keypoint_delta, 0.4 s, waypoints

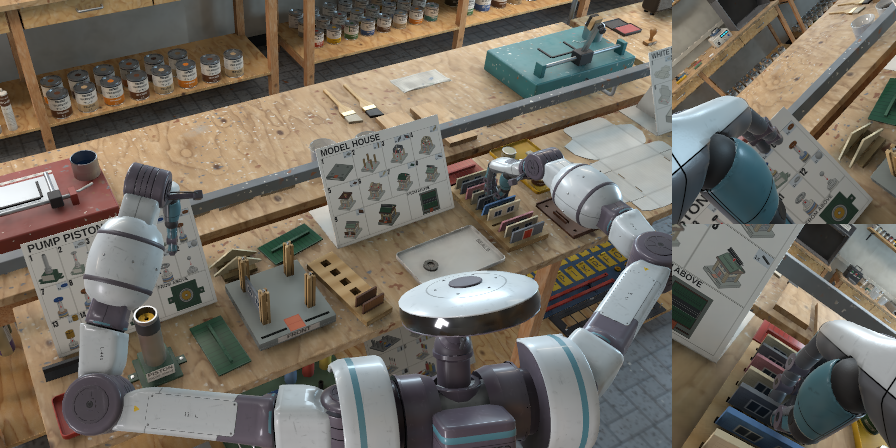R 529 1381 1737, -6 99 12, -45 -14 88, 1, tips 21 47 153, 34 68 155, 9 69 154. L -362 1145 1282, 0 100 0, 16 0 -99, 119, tips 22 14 152, 30 -130 154, 6 -130 154. Camera 1449, 2 66 75, 100 -3 0

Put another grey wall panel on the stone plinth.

R496481498497499503501500495t501512496i499494498m499495498 L500500500
